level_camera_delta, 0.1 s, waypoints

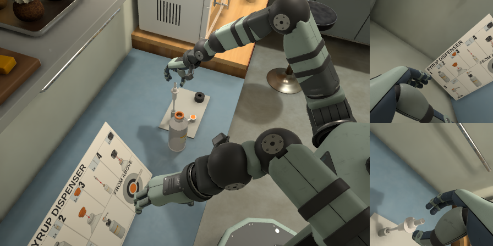R 14 745 777, 1 100 -1, -84 1 54, 42, tips 13 12 104, 20 67 105, 5 66 106, -8 34 55. L -2 551 228, 0 100 0, 100 0 -3, 81, tips 13 10 103, 18 -89 104, 3 -89 105, -11 -90 102. Base. Camera 989, 5 79 61, 100 -7 0

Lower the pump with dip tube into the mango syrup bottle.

R497531502500498500487t499506500i500493500m500492500r500500500 L499500500 B500500500
